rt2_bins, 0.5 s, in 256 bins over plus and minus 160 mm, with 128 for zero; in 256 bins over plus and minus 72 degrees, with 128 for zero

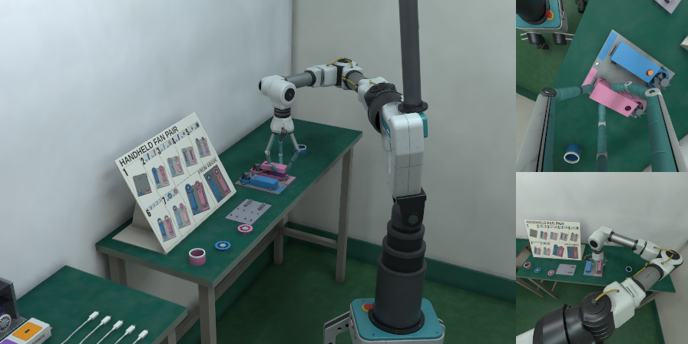R 391 -336 53, 0 0 -100, 87 -49 0, 38, tips 0 -24 199, 23 13 199, -22 13 199. Base. Camera 551 1823 1097, -3 -90 -44, -100 3 0

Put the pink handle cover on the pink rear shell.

0 128 128 126 128 128 128 221 128 128 128 127 129 128 129 128 128 128 128 128
